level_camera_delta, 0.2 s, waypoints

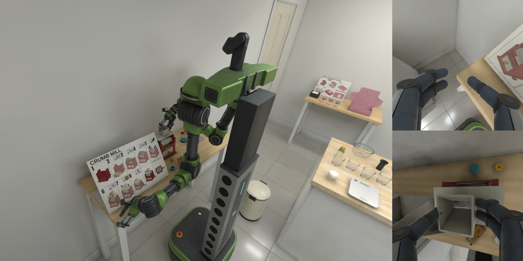R -144 771 1197, -35 93 -11, 56 30 77, 54, tips 0 -35 145, 12 36 146, -12 36 147. L -267 936 604, -63 77 -12, -19 0 98, 32, tips 0 25 145, 12 -24 146, -12 -24 147. Base. Camera 981, 6 53 84, 99 -11 0

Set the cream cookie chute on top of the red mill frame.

R500513500500500500485t500524495i500478495m500477495 L500500500500500500499t500500500i500500500m500500500 B500500500
